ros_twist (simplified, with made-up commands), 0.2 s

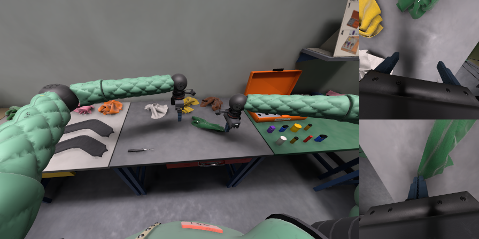R 605 -346 873, 0 0 -100, 100 -1 0, 2. L 707 -55 942, 0 0 -100, -100 1 0, 99. Base. Head -5 44. Camera 145 -11 1442, 71 -6 -70, -9 -100 0

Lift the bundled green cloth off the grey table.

right_twist: {linear: {x: 0.000, y: 0.000, z: 0.000}, angular: {x: 0.00, y: 0.00, z: 0.00}}
right_gripper: {position: 0.000}
left_twist: {linear: {x: 0.000, y: 0.000, z: 0.000}, angular: {x: 0.00, y: 0.00, z: 0.00}}
left_gripper: {position: 0.099}
cmd_vel: {linear: {x: 0.000, y: 0.000}, angular: {z: 0.00}}
head: {pan: 0.00, tilt: 0.00}
